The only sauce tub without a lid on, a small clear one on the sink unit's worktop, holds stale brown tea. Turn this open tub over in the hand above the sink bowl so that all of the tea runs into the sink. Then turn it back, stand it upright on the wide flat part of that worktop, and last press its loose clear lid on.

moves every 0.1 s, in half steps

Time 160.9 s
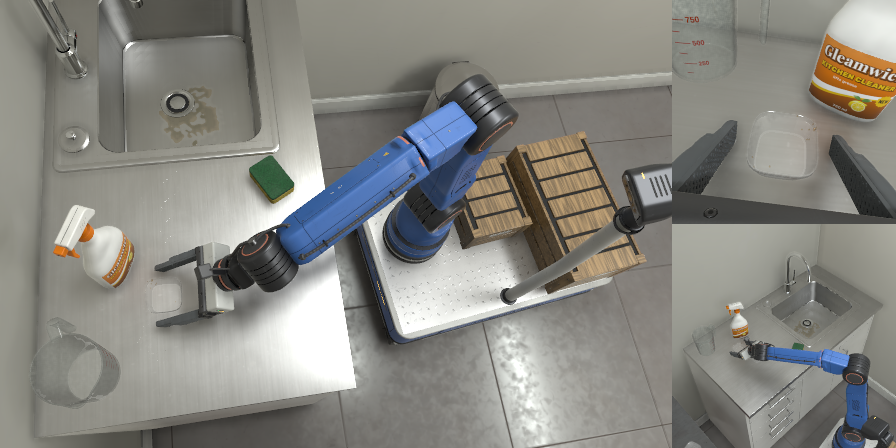C569 R433776314421560491489501599104

R514488502
R527474502
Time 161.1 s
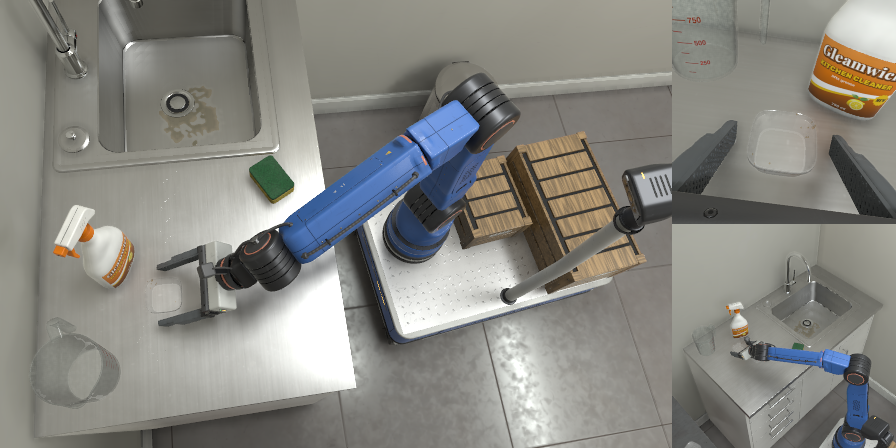C569 R435775314421560491489501599104

R541464504
R555458513
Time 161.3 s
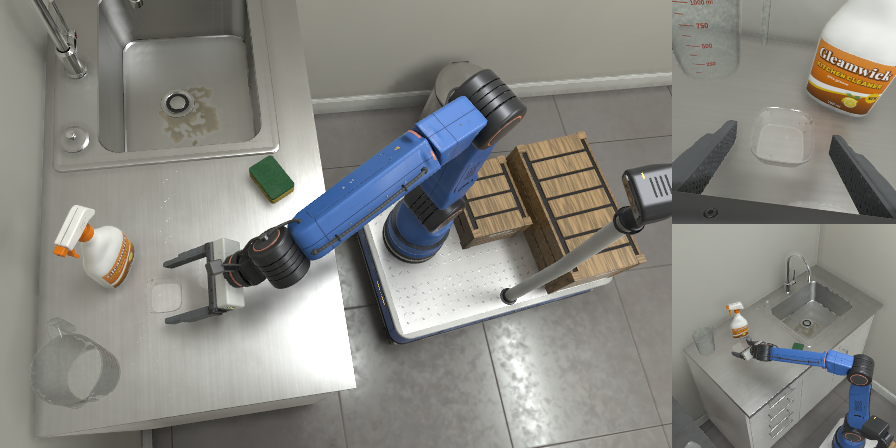C569 R440771315420560491489501599104

R563462520502500499500
R571470531
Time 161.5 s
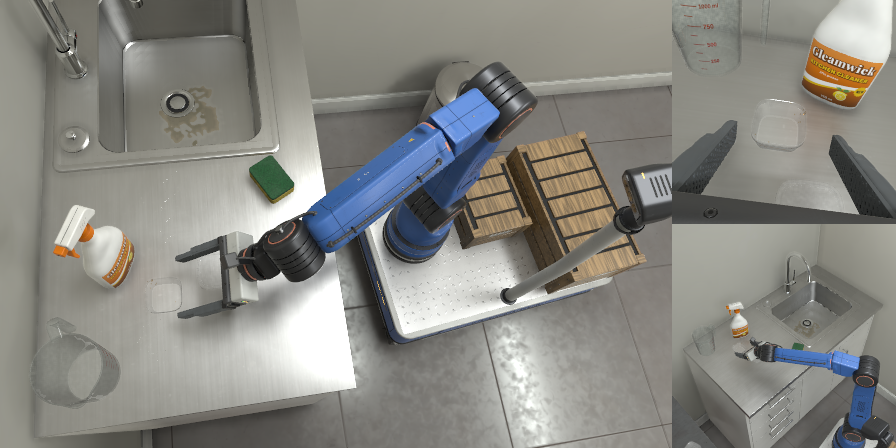C569 R447768317421560491489500599104

R574482542500500497500
R572488546499500496500
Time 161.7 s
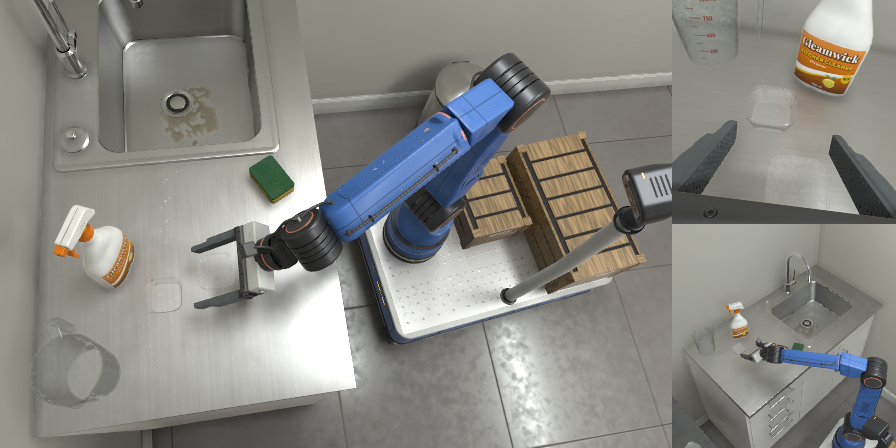C569 R455766322421561491489500599104

R563492543501500494500
R548496534
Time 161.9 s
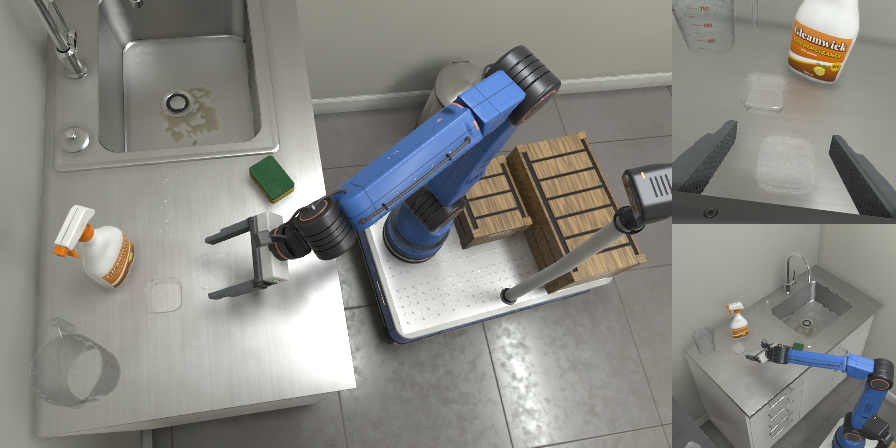C569 R461766327422562491489500599104

R532498523
R518496511
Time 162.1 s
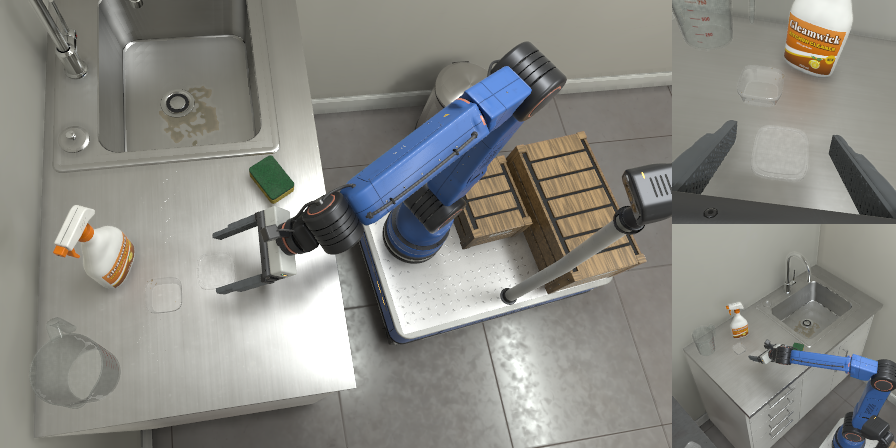C569 R464766329422562491489500599104

hold
hold
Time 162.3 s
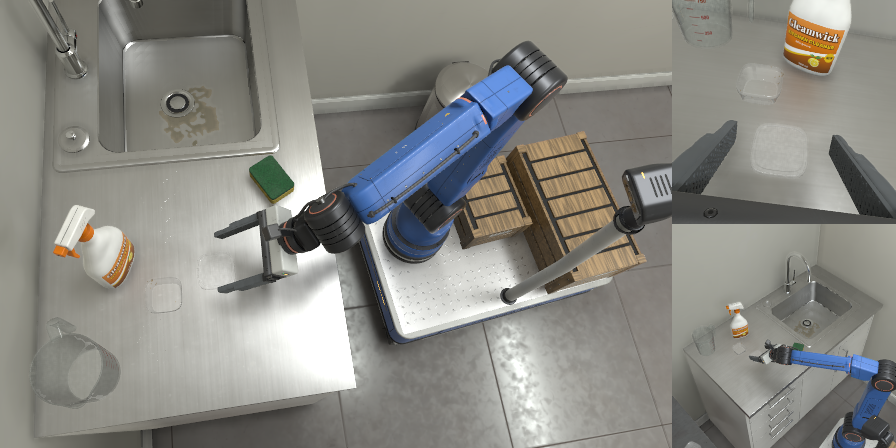C569 R464766329422562491489500599104

R499502498500500500497
R494510499
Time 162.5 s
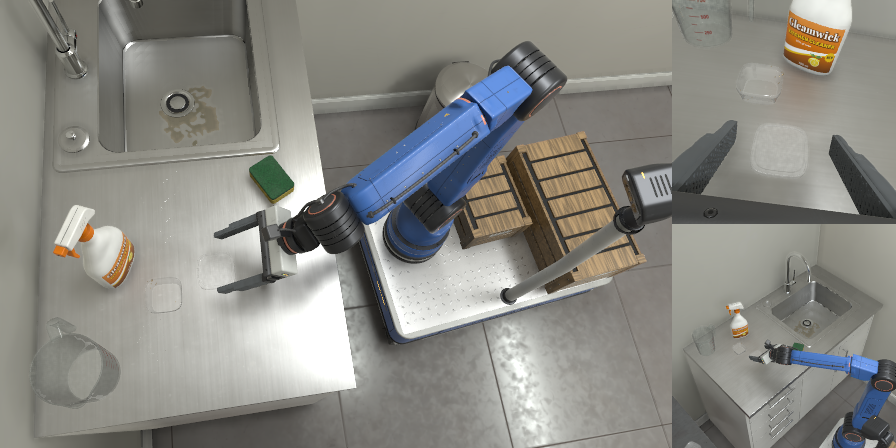C569 R464767329422562491489500599104

R489522498
R485530496
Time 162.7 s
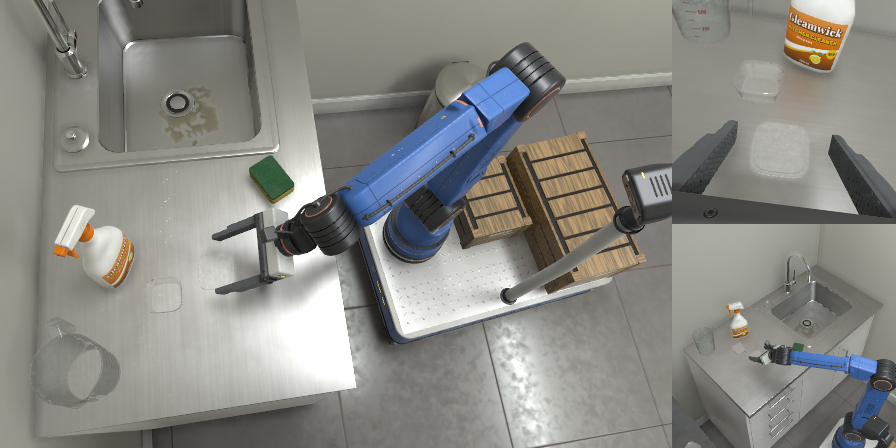C569 R462770329422563491489500599101

R485532496
R486532498500498500497
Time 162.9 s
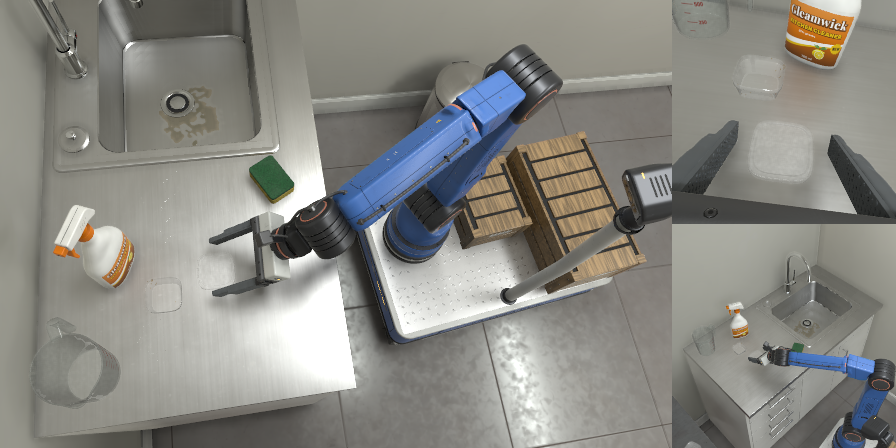C569 R460773328422563491489500599101

R490526500
R494516499500500500497
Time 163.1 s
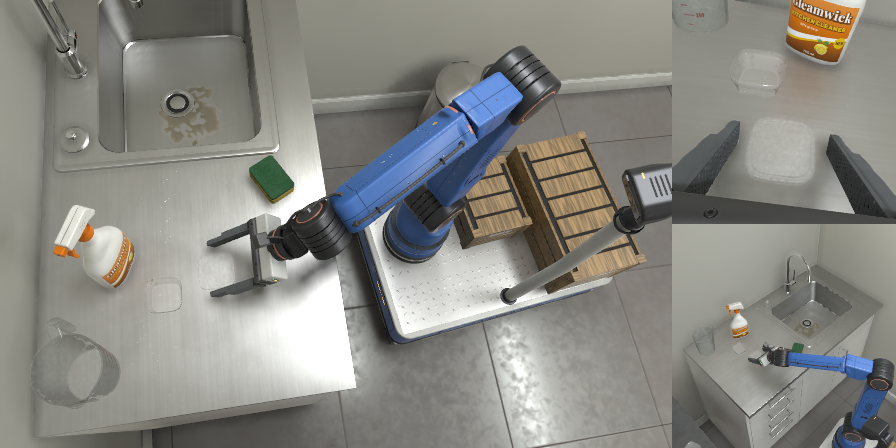C569 R459777328423563490488500599095

R499508498
R500504497500500500497
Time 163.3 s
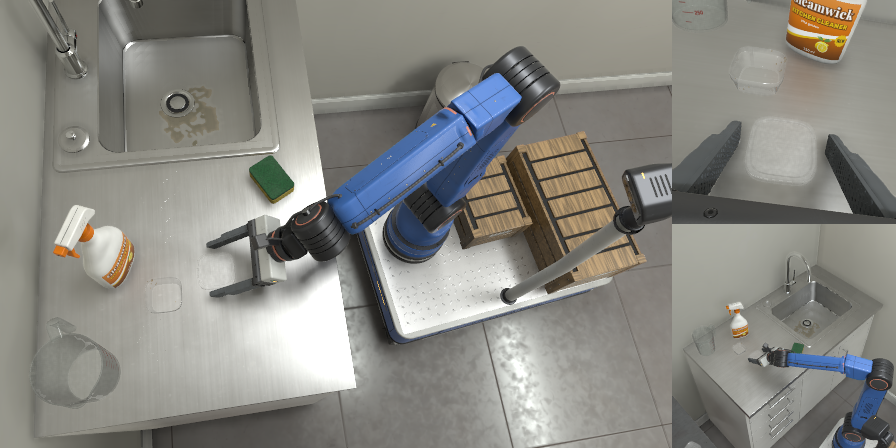C569 R459778328423563491488500599092

R502500499
hold
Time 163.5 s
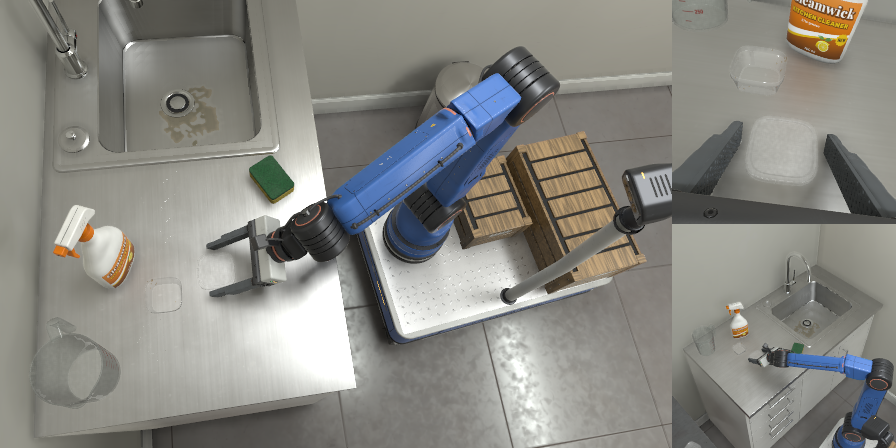C569 R459778328423563491488500599092

R503496500500500500497
hold
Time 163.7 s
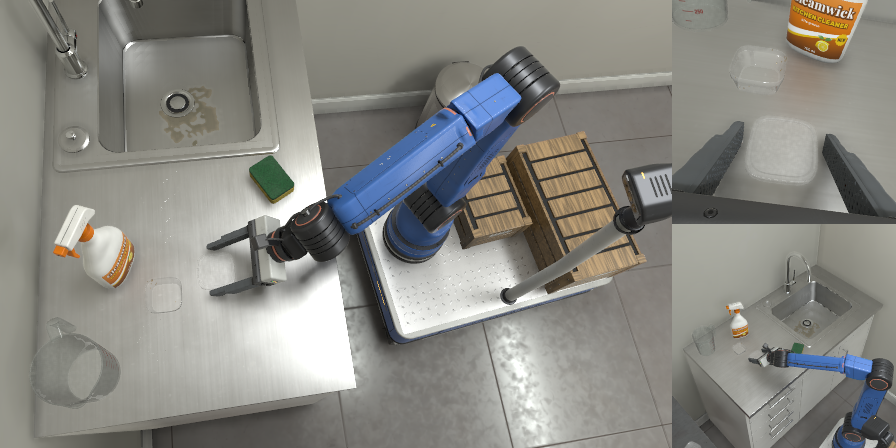C569 R459778328423563491488500599089

R500496500500500500497
hold
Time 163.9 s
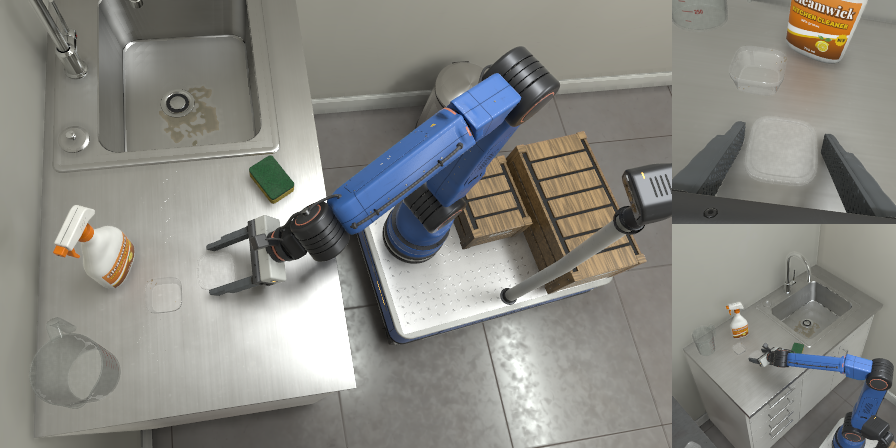C569 R458778328423563491488500599086

R502496499500500500497
hold
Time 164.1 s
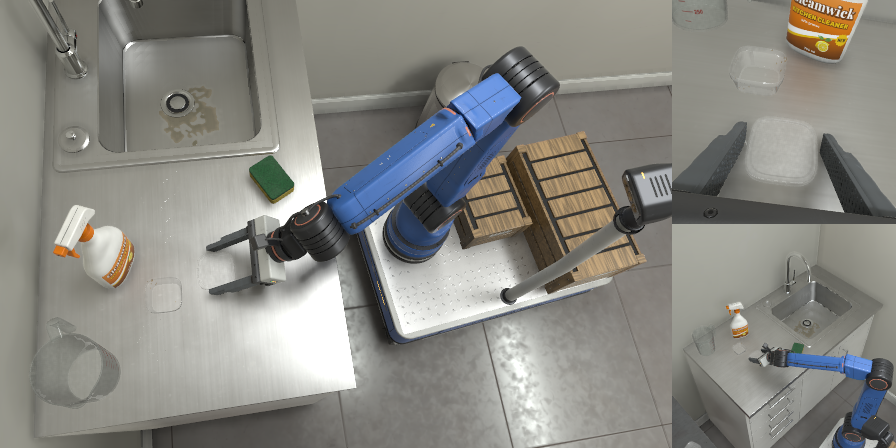C569 R458778328423563491488500599083

R503496500500500500497
hold
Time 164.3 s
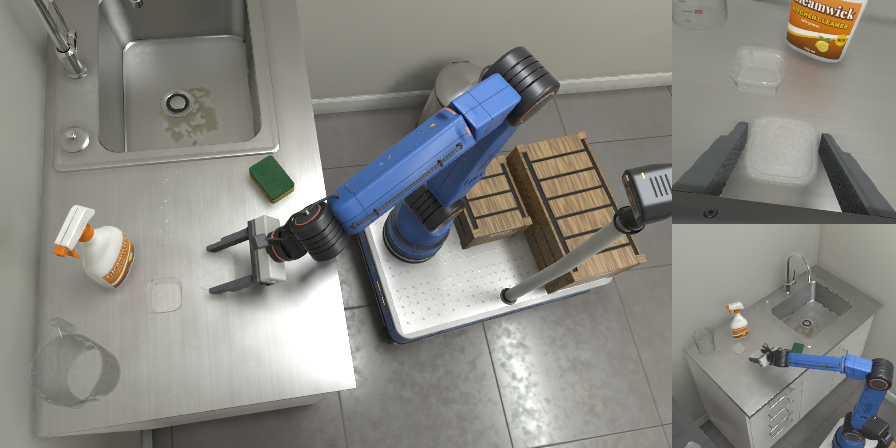C569 R458778328423563491488500599080

R503498500501500502497
hold
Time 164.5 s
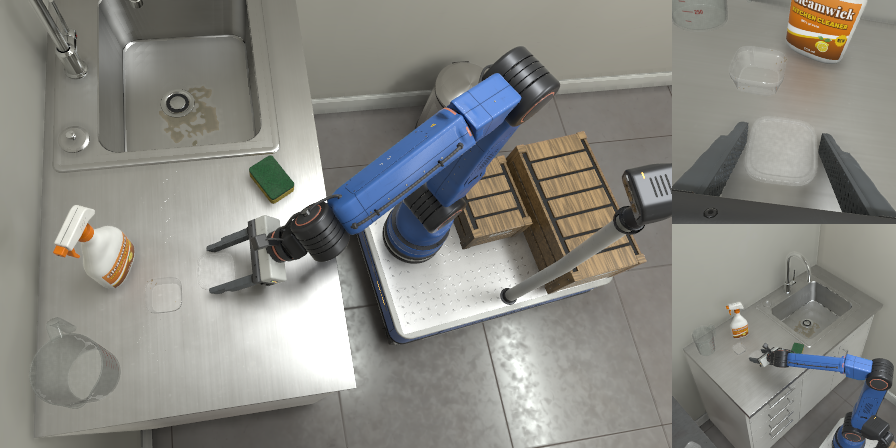C569 R459778328422562491488500599080

R502496499500500500500
R500492500
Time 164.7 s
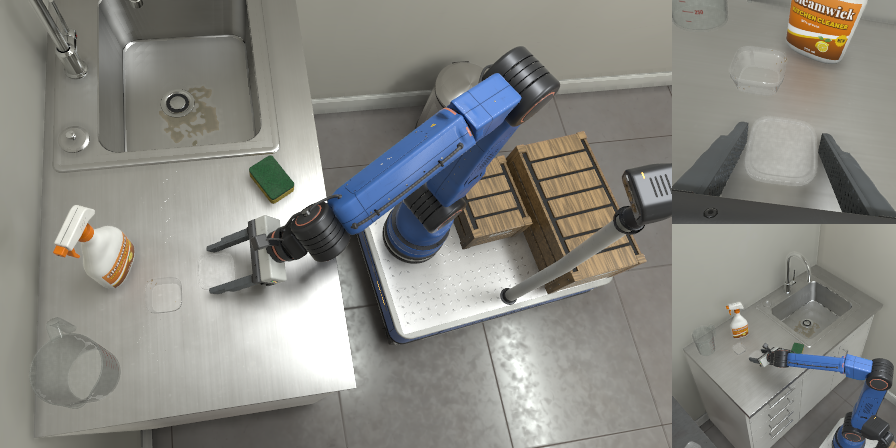C569 R458778328423563491488500599080

R499484498
R498470497
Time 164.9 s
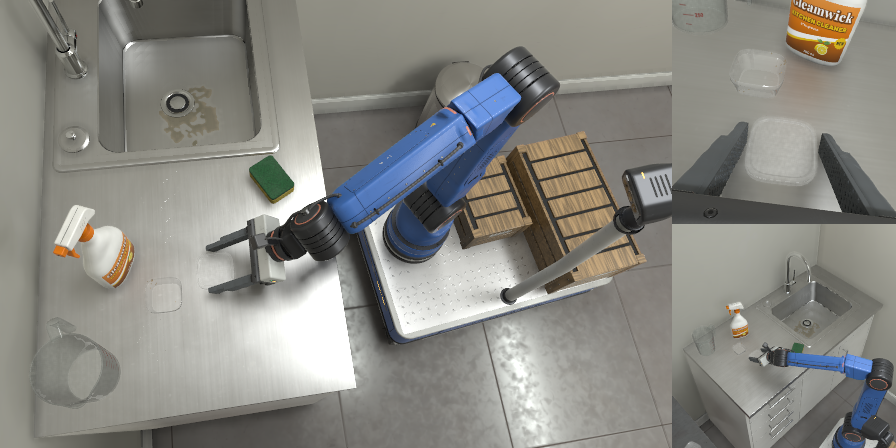C569 R458776328423563491488500599080

R495460494
R488456491
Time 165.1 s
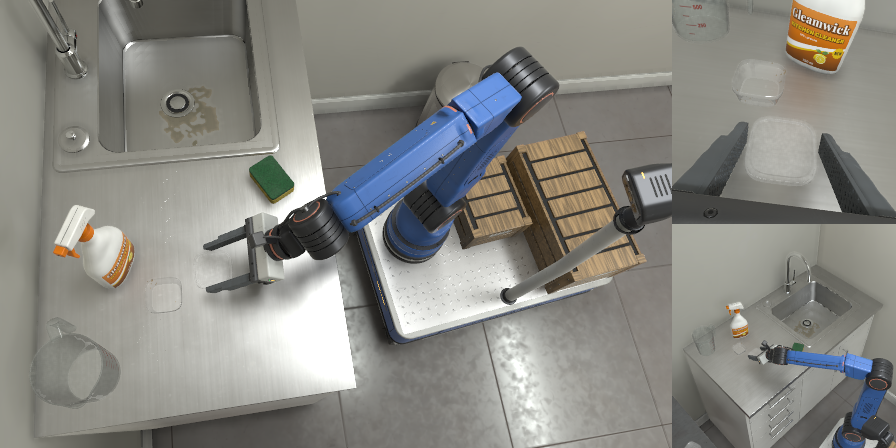C569 R457772327423563491488500599080

R476458485
R463468478
